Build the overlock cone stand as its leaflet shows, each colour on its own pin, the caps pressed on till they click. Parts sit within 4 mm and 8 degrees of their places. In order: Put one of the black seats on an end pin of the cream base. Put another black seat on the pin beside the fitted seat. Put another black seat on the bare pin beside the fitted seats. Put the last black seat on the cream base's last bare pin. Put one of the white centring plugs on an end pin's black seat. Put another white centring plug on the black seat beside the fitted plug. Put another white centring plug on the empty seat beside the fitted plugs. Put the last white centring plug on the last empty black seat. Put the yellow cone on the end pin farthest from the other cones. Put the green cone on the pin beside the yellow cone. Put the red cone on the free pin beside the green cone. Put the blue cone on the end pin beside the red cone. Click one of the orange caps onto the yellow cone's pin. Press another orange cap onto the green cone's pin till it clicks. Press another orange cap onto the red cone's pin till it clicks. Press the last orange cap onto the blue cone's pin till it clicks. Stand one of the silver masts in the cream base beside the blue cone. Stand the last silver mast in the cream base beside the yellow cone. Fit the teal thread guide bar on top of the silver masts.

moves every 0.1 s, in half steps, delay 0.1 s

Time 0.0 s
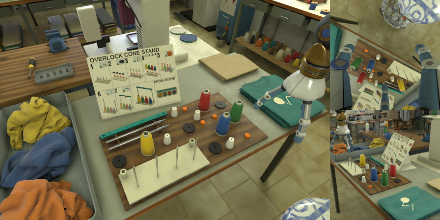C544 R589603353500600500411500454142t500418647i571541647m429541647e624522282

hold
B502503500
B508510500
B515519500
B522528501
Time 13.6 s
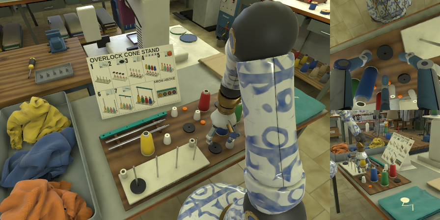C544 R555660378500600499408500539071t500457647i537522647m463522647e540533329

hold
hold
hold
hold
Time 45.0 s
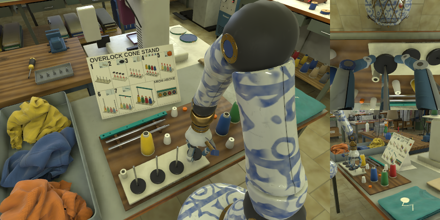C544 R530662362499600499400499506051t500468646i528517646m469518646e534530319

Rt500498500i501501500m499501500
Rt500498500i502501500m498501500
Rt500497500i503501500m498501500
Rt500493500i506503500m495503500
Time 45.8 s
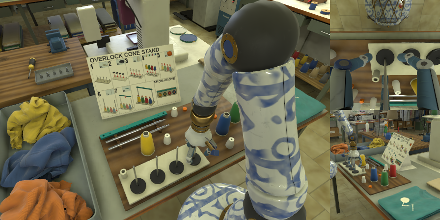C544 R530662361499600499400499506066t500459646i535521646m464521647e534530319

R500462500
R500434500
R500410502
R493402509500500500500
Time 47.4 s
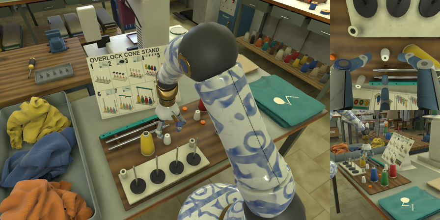C544 R503656387500600500400500506067t500458646i536521646m464521647e519540328

hold
hold
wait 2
R502500500
hold
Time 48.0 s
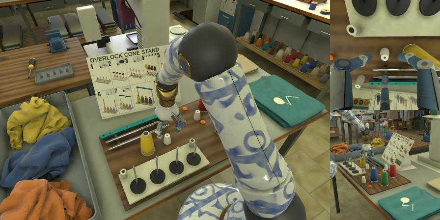C544 R503657387500600500400500506067t500458646i536521646m464521647e519540328

hold
hold
R500516500t500505500i496497500m505497500
R500532500t500511500i491494500m510494500
R500540500t500512500i490494500m510494500
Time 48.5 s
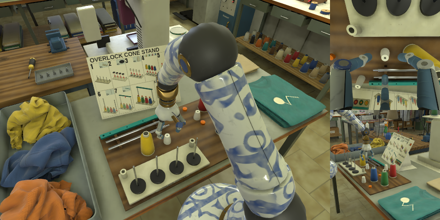C544 R504658387500600500400500506066t500459646i535521646m464520647e519541329

R500536500t500511500i490494500m510494500
R502530500t500503499i496498499m504498499
R502520500t500501500i499500500m501499500
R500510500i500500501m501500500
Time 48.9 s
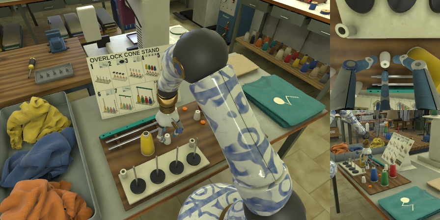C544 R504666387500600500400500506040t500472646i524514646m476514647e517544333

Rt500504499i496497499m505497498
Rt500501500i499499500m501499500
Rt500501500i498499499m502499500
Rt500500501i500500501m500500501
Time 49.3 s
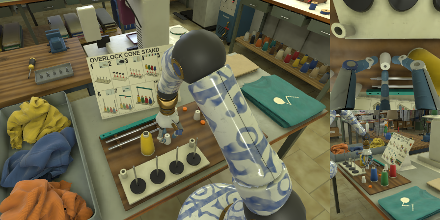C544 R504667387500600500400500506036t500473646i523513646m478513646e517545333

Rt500506501i495497501m505497501
Rt500511501i491495501m510495501
Rm507496500
Rt500505498i494497497m506497497
Rt500507496i490494495m510494495
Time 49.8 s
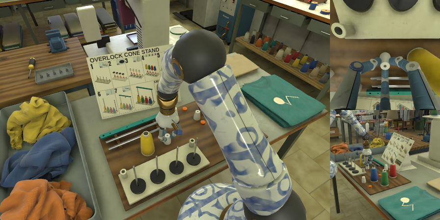C544 R504667387500600500400500506020t500482647i516509647m484509647e517545333

R500496500t500508496i489494495m511494495
R500474498i490495496
R500448496t500507497
R495424488
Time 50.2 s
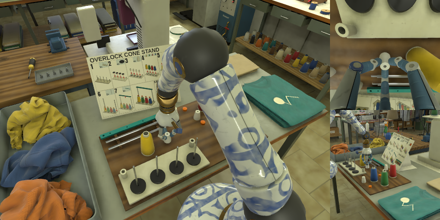C544 R503663387500600500400500506018t500483646i515509647m485508647e517544332

R488410477
R476410458
R469422442
R462434433
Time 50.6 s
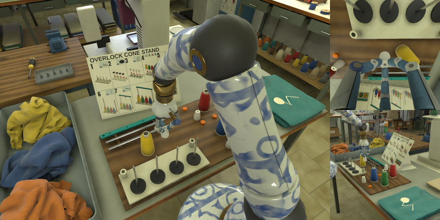C544 R500645380499600501400499506016t500484646i514508646m486508646e523535321

R460442423
R457450419
R455454417
R453458416
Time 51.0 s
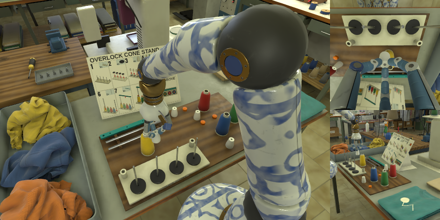C544 R492633364499600501400499506016t500484646i514508646m486508646e530528308

R453464412
R453472412
R453478412
R458488423i492495496m509494495
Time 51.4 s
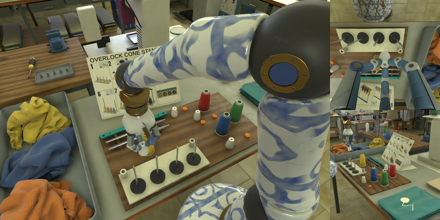C544 R482626345500600501400500506016t500484646i514508646m486508646e536524300

R467494443
R481498467
hold
hold
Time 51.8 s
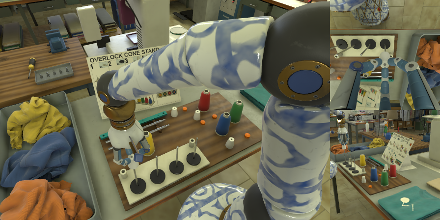C544 R476625335500600500400500506016t500484646i514508646m486508646e537524297

hold
R500506502496500500500
R498512504492500501500
R498516504
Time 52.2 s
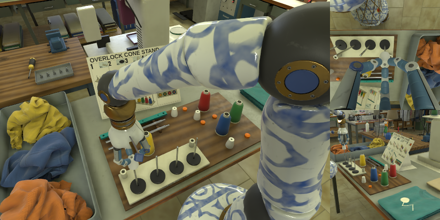C544 R476626335500600498400500506016t500484646i514508646m486508646e536524297

R500518502
R500524500e482504497
R500532500
R500554500
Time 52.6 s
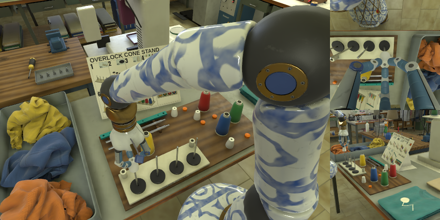C544 R476630335500600496400500506016t500484646i514508646m486508646e533525298

R500576502m508493496
R500590502
R500592502
R500580500
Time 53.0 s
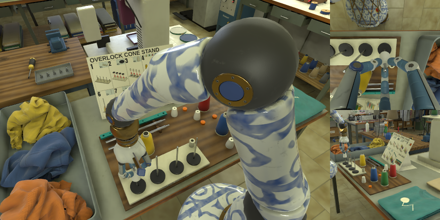C544 R476647335500600496400500506016t500483646i514507646m487507646e524528300

R502568500
R502548502
R502528502
R500512502
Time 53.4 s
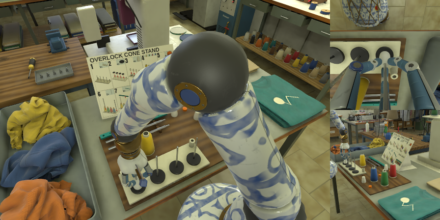C544 R476660335500600496400500506016t500483646i515507646m487507646e514534304

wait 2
Rt500505498i493497497m505495497
Rt500502499i497499499m502498499
Rt500499500i501500500m499500500
Rt500499500i501501500m499501500
Rt500498500i501501500m498501500
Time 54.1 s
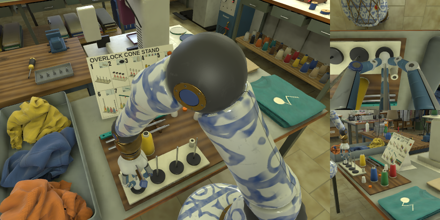C544 R476660335499600497400500506018t500482646i516508646m487507646e514534305

R502502500t500498500i501501500m498501500
Rt500494500i504503500m493504500
Rt500493500i506504500m493504500
Rt500495500i505504500
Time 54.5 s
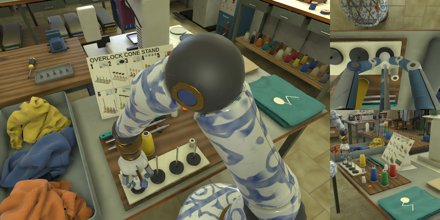C544 R476661335499600497400500506024t500479646i518509646m484509646e514534305

hold
R500494500i501501500
R500470500
R498442502
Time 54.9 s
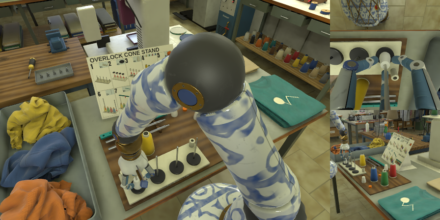C544 R476661335500600497400500506036t500474646i523513646m478512646e514534305

R500414502
R500398504
R505390508
R513394511500498498500
